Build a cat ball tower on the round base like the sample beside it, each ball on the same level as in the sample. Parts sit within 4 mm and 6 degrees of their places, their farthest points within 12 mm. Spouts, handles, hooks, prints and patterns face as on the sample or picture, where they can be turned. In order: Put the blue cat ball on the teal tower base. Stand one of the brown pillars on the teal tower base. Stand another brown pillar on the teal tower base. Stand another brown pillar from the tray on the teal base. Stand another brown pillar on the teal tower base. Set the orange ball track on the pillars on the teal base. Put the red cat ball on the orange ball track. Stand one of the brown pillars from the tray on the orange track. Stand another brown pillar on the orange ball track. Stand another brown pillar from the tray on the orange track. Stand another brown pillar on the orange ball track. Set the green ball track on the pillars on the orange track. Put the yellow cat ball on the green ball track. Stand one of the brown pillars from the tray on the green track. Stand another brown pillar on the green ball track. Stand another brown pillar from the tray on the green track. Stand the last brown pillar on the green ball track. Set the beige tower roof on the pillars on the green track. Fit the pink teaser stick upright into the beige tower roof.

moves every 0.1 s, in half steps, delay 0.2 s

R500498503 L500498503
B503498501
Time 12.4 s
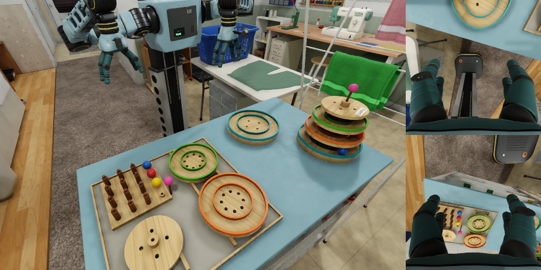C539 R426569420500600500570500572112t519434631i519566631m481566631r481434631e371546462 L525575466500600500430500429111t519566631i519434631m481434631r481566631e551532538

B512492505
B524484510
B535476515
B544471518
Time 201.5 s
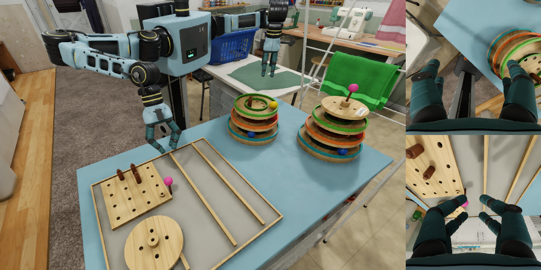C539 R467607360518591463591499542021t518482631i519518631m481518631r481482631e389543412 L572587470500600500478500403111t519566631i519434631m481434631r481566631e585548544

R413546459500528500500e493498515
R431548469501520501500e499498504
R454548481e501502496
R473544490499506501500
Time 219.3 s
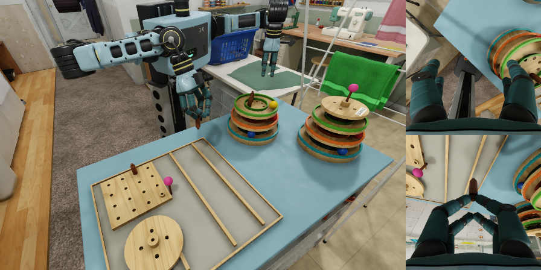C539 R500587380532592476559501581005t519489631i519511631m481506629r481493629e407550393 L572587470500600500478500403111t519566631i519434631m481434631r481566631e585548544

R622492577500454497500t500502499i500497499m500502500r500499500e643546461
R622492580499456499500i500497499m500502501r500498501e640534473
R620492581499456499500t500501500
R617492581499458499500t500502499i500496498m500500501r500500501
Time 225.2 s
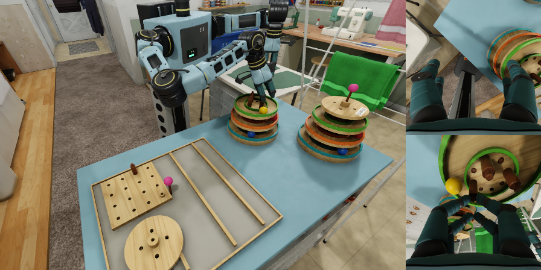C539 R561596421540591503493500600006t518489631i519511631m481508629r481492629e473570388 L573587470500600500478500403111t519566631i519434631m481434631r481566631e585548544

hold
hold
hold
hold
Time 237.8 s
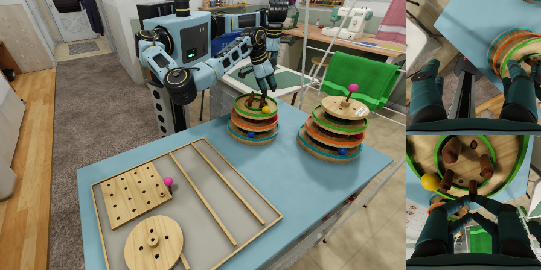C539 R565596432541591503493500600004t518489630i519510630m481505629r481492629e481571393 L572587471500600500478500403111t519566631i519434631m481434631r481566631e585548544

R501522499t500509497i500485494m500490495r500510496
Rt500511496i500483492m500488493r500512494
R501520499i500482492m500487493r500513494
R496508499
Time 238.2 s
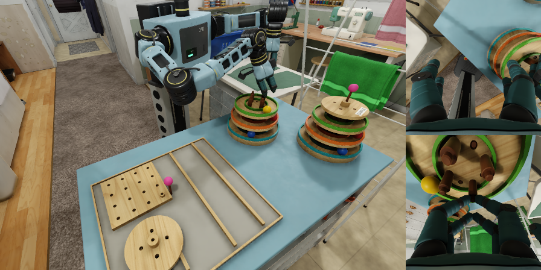C539 R566597432541591503493500600004t518489630i519509630m481505629r481493629e481571393 L572587471500600500478500403111t519566631i519434631m481434631r481566631e585548544

R493496498
R493494498
hold
R494496500i500483492m500488494r500511494
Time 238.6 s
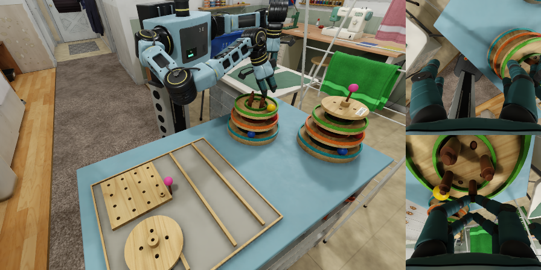C539 R565597432540592503493500600004t518490630i519509630m481504628r481493629e481571393 L573587471500600500478500403111t519566631i519434631m481434631r481566631e585549544

Rt500509496i500485493m500490495r500510495
Rt500508497i500487494m500492496r500508496
Rt500507497i500488494m500493496r500507497
Ri500489495m500493497r500506497
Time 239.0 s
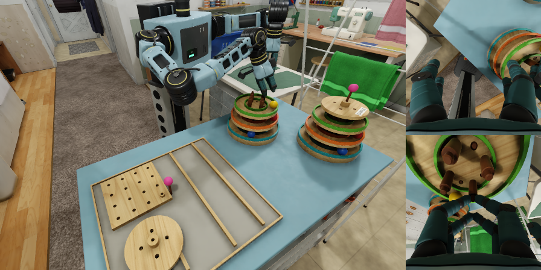C539 R565596432540591503493500600004t518490630i519509630m481505629r481493628e481571393 L573587470500600500478500403111t519566631i519434631m481434631r481566631e585548544

Rt501506497m500494497
Rr500505498
Rt500506498i500490496
Rt500507497i500488495m500493497r500506497
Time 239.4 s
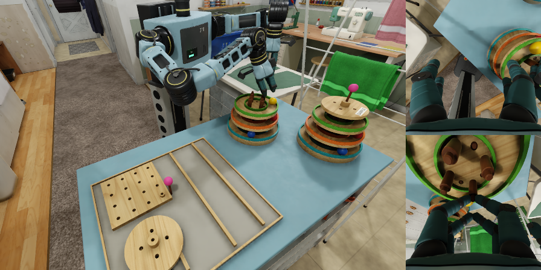C539 R565596432541591503493500600004t518489630i519510630m481505629r481493629e481571392 L573587470500600500478500403111t519566631i519434631m481434631r481566631e585548544

Rt500508497i500487494m500492496r500508496
hold
Rr500507497
hold
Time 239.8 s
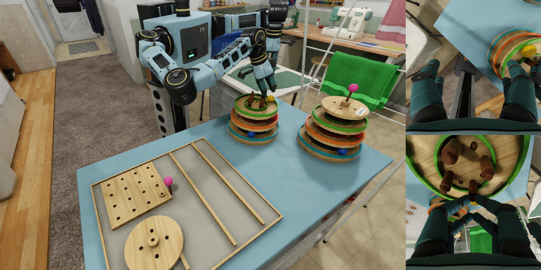C539 R565596432541591503493500600004t518489630i519510630m481505629r481493629e481571392 L573587470500600500478500403111t519566631i519434631m481434631r481566631e585548544

hold
Ri501488495m500493497
hold
hold
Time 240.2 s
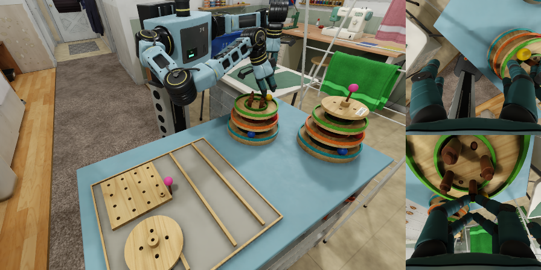C539 R565596432541591503493500600004t518489630i519510630m481505629r481493629e481571392 L573587470500600500478500403111t519566631i519434631m481434631r481566631e585548544

hold
hold
Rt500507498i501489495r500506498
Ri501489495m500494497
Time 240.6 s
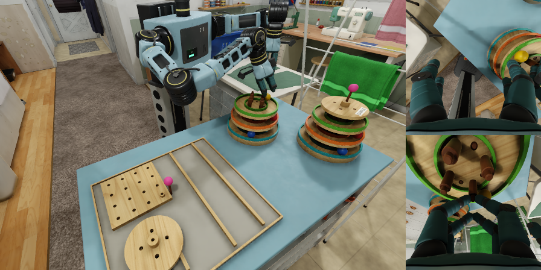C539 R565596432541591503493500600004t518489630i519510630m481505629r481493629e481571392 L573587470500600500478500403111t519566631i519434631m481434631r481566631e585548544

Rt500506498i501489496r500505498
Ri501491496m500495498r500504498
Rt500504498i501492497m500497499r500503499
Ri501493497m500498499r500501499
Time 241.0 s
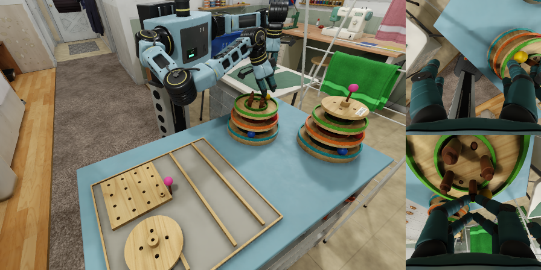C539 R565596432541591503493500600004t518489631i519510630m481505629r481493629e481571392 L573587470500600500478500403111t519566631i519434631m481434631r481566631e585548544

Rt500503499i501494498m500499500r500501500
Ri501494497m500498499
Rt500504499i501493497m500497499r500503499
Ri501493497m500498499r500502499
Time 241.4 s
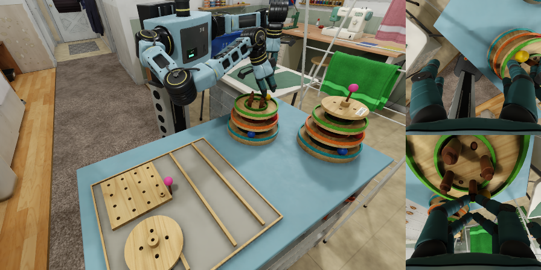C539 R565596432541591503493500600005t518489631i519510631m481505629r481492629e481571392 L573587470500600500478500403111t519566631i519434631m481434631r481566631e585548544

Ri502494497
Rt500503499i502494498m500499500r500501500
Ri502495498
Rt500502499i502495498m500500499r500500499
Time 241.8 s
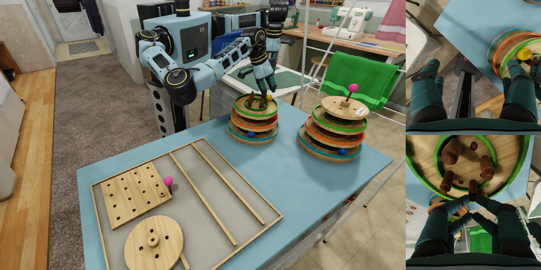C539 R565596432541591503493500600005t518489631i519510631m481506629r481492629e481571392 L573587470500600500478500403111t519566631i519434631m481434631r481566631e585548544

Ri502495498r500500499
Ri502496498m500501500r500499500
Rt500501499i501498499
R497496500t500501500i500499500m500500501r500500501
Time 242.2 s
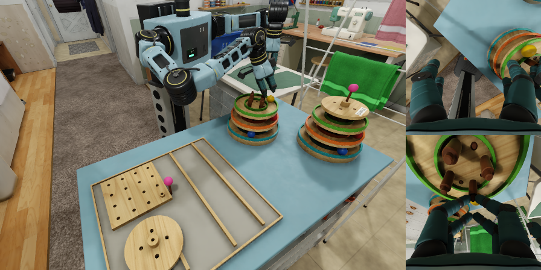C539 R565596432541591503493500600006t518489631i519510631m481506629r481491629e481571392 L573587470500600500478500403111t519566631i519434631m481434631r481566631e585548544

R497486500t500498500i500502500m500501500r500499500
R497468500t500496500i500504500m500503500r500497500
R493452493t500492500i500508500m500510500r500492500
R482444478t500483500i500518500m500521501r500482501
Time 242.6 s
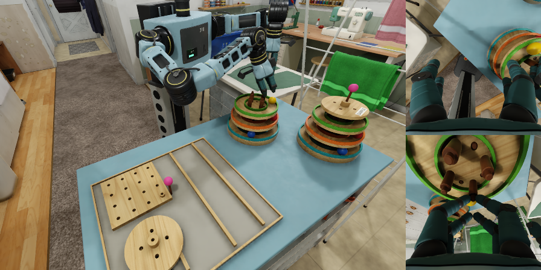C539 R565596432541591503493500600007t518488631i519511631m481507630r481491630e481571392 L573587470500600500478500403111t519566631i519434631m481434631r481566631e585548544

R465446456500502500500i500516500m500520501r500483501
R446460430501506501500m500515501r500486501
R431476408500508503500
R420494394500510503500
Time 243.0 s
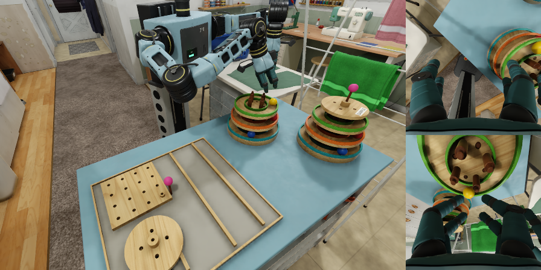C539 R563588429541591503493500600035t518474631i519525631m481522631r481477631e480567391 L573587471500600500478500403111t519566631i519434631m481434631r481566631e585548544

R414508388500510503500
R411520385500512503500
R413524384500512503500
R414528385499512504500
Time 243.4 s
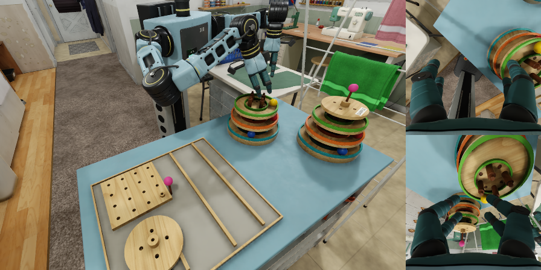C539 R551585413540592501498500600044t518470631i519530631m481529631r481471631e466567385 L573587470500600500478500403111t519566631i519434631m481434631r481566631e585548544

R414528385499512504500
R416528387500514506500
R416528387501514504500
R416528387501514504500
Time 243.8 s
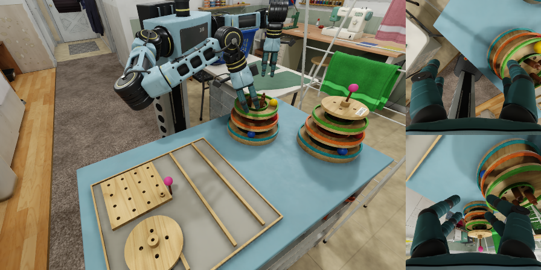C539 R538590394539592499505499600044t518470631i519530631m481529631r481470631e446567382 L572587470500600500478500403111t519566631i519434631m481434631r481566631e585548544

R414530388500514503500
R414528388499514504500
R414528388499516504500
R416526387499516504500
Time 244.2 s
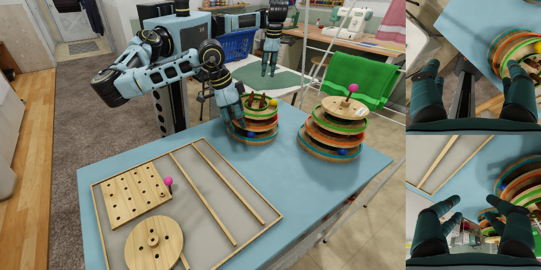C539 R524595375537593497512498599044t518470631i519530631m481529631r481470631e430565383 L572587470500600500478500403111t519566631i519434631m481434631r481566631e585548544

R416528387499516504500
R416528387499514504500
R414528388499514504500
R414528388499514504500
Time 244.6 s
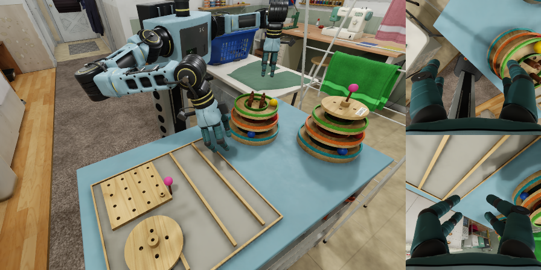C539 R510599356535594494521499598044t518470631i519530631m481529631r481470631e420561386 L572587470500600500478500403111t519566631i519434631m481434631r481566631e585548544

R416528390499514504500
R417528388500514503500
R417530388500512503500e516504493
R416532390499512504500e528512489
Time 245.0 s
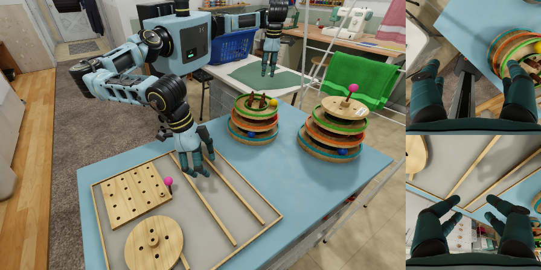C539 R497604337532594492528499596044t518470631i519530631m481529631r481470631e417559387 L572587470500600500478500403111t519566631i519434631m481434631r481566631e585548544

R418534393497512503500
R424536398497512503500
R432538410497510503500
R442540423497508503500
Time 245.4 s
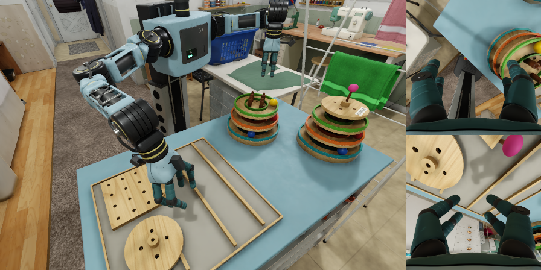C539 R483610318531595490534499594044t518470631i519530631m481529631r481470631e421561386 L572587470500600500478500403111t519566631i519434631m481434631r481566631e585549544

R454542438499506504500
R467544454
R479542473
R490534487499502501500
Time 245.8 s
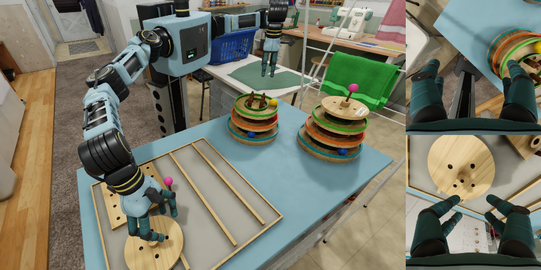C539 R472616304529595488539499592044t518470631i519530631m481529631r481470631e431564383 L572587470500600500478500403111t519566631i519434631m481434631r481566631e585549544

R497524497
hold
hold
hold
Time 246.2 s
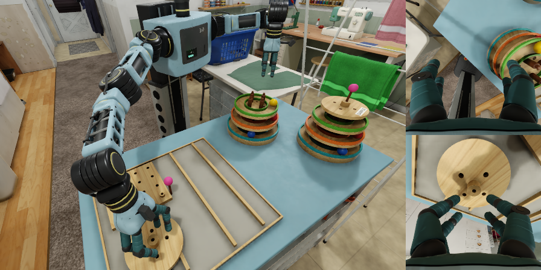C539 R469623300529595488540499592044t518470631i519530631m481529631r481470631e439565382 L572587470500600500478500403111t519566631i519434631m481434631r481566631e585549544

hold
hold
R500516506
R501532507
R501540507
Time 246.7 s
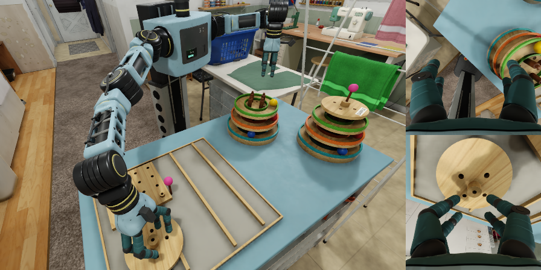C539 R470623299528595488540500592044t518470631i519530631m481529631r481470631e440566382 L572587470500600500478500403111t519566631i519434631m481434631r481566631e585549544

R503534506
R500520506
R500508506
hold
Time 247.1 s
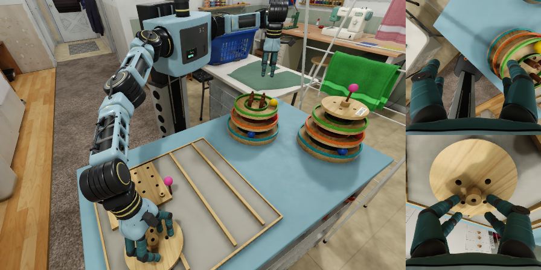C539 R470630300528595488540500592044t518470631i519530631m481529631r481470631e441568382 L572587470500600500478500403111t519566631i519434631m481434631r481566631e585549544

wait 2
Rt500505500i500495500m500494500r500506500
Rt500511500i500489500m500488500r500512500
Rt500511500
Rt500511500i500489500m500490500r500510500
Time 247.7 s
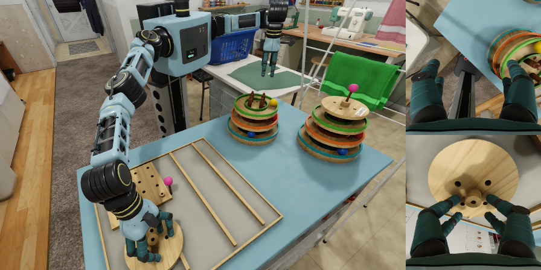C539 R470630300528595488540500592044t518470631i519530631m481529631r481471631e442568382 L572587470500600500478500403111t519566631i519434631m481434631r481566631e585549544

Rt500504500i500496500m500495500r500505500
Rt501500500i500499500m500499500r500501500
R500500503t500505498i500491497m500493497r500507497
R500490503
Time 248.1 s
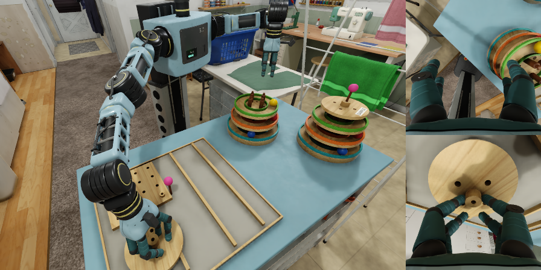C539 R470630300528595488540500592025t518480631i519522631m481517631r481483631e442568382 L572587470500600500478500403111t519566631i519434631m481434631r481566631e585549544

R501474504t500506498i500491497m500493497r500507497
R503450509t500506498i500490497m500495498r500505498
R505428514t500507498i500489497m500495499r500505499
R516410531t500508498i500488497m500495499r500505499
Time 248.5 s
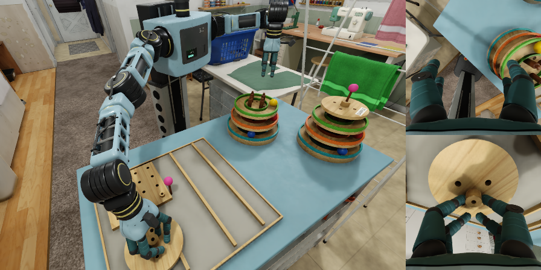C539 R470629300528595488540500592023t518481631i519520631m481511628r481489629e441568382 L572587470500600500478500403111t519566631i519434631m481434631r481566631e585549544

R530402549t500509498i500486496m500495499r500505499
R547406571t500510497i500484495m500495498r500505498
R559414590t500511496i500482493m500494497r500506497e430464514
R569428606t500512496i500481493m500493497r500507497e439468517
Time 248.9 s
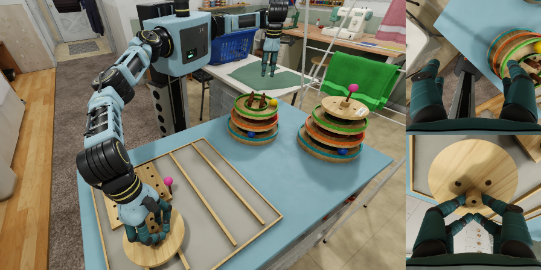C539 R472617303528595487540500592022t518482631i519520631m481507628r481493628e431565383 L572587470500600500478500403111t519566631i519434631m481434631r481566631e585549544

R573442616501498499500t500513495i500480492m500492496r500508496e450470515
R577454620i500479492m500491496r500509496
R580462620t500514495i500477491m500490495r500510495
R583468620t500515495i500476490m500489495r500511495
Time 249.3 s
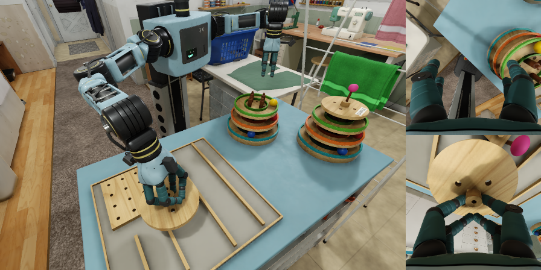C539 R482604318528595486540501592021t518482631i519520631m481506627r481494627e420560386 L572587470500600500478500403111t519566631i519434631m481434631r481566631e585548544

R582470619t500515494i500475489m500488494r500512494
R581470622t500516494i500474488m500487493r500513493
R581470622
R583470620t500515494i500475489m500488493
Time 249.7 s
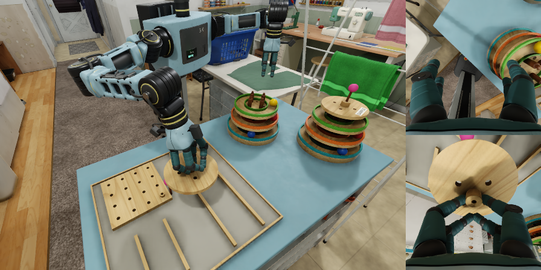C539 R495599337528595487540501592021t518482630i519519631m481505627r481494627e417558387 L572587470500600500478500403111t519566631i519434631m481434631r481566631e585549544

R583470620501498499500i500476490m500489494r500511494
R583470620
R583470620t500514495
R583470620
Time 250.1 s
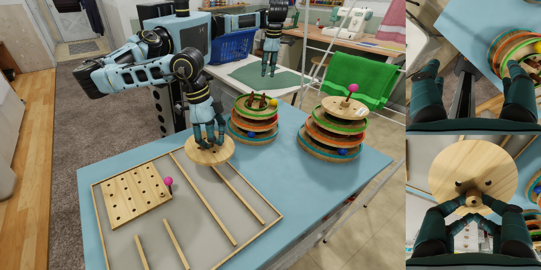C539 R509595356528595487540501592021t518482630i519519631m481505627r481494627e422560385 L572587470500600500478500403111t519566631i519434631m481434631r481566631e585549544

R582470619
R582472619e606516489
R580470620e610508493
R580472620i500477491m500490495r500510495
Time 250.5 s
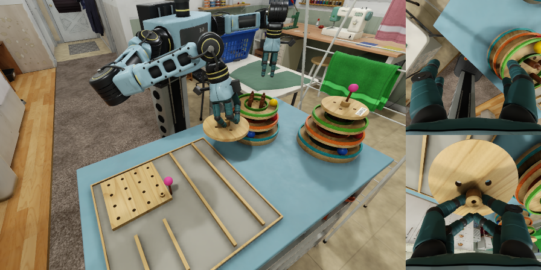C539 R522590375528595487539501592021t518482630i519519631m481505627r481494627e434564382 L572587470500600500478500403111t519566631i519434631m481434631r481566631e585549544

R580472620500498500500
R580474620i500477490e620488515
R579476619e614472520
R576480613e604454524
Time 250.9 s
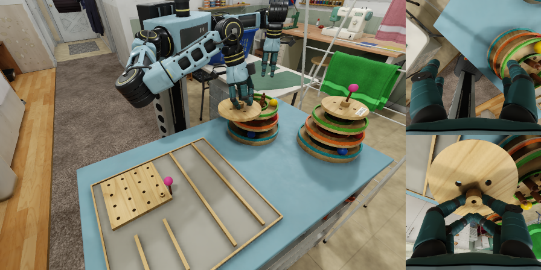C539 R535586394528595487539501592021t518482630i519520631m481505627r481494627e453565382 L572587470500600500478500403111t519566631i519434631m481434631r481566631e585548544

R570486607e596460530
R564494594e584472532
R554504582
R541516563
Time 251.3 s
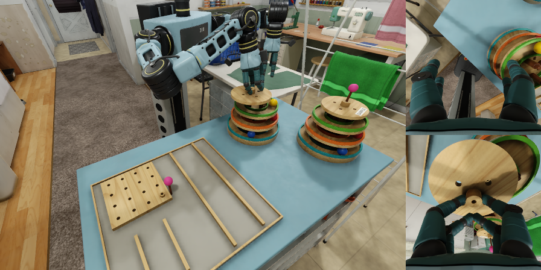C539 R548583413528595487539501592021t518482630i519520631m481505627r481494627e471559386 L573587470500600500478500403111t519566631i519434631m481434631r481566631e585548544

R530524546
R517526529
R507524516
hold
